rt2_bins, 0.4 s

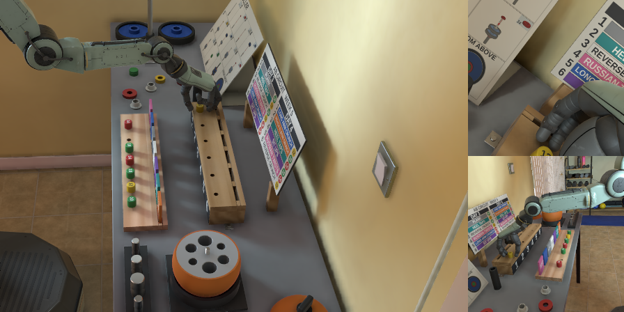R 681 264 91, 5 3 -100, 98 17 5, 41, tips 19 26 149, 30 86 150, 8 86 150, -13 48 79. Base. Camera 695 -1397 1254, 5 77 -63, 100 0 8

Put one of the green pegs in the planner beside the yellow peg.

0 124 125 147 128 128 128 165 128 128 128 128 128 128 128 128 128 128 128 128 128 128 128
